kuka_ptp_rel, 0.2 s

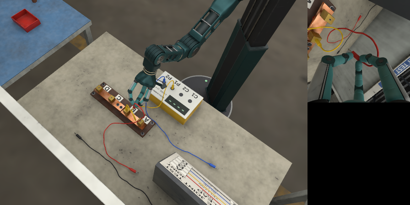R joints -35 50 77 1 -112 -21, 592 406 260, 49 63 -59, 28 53 80, 13, tips 0 -25 152, 10 6 151, -8 4 149. Torso joints 735. Base. Camera 612 905 1228, -9 -45 -89, -99 13 4

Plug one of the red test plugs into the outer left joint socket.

PTP_REL {A1 0.11, A2 0.09, A3 -0.29, A4 0.08, A5 0.17, A6 -0.07}
GRIP(0.0)
SET_base({forward -14.5, left -0.1, turn_left 0.71})
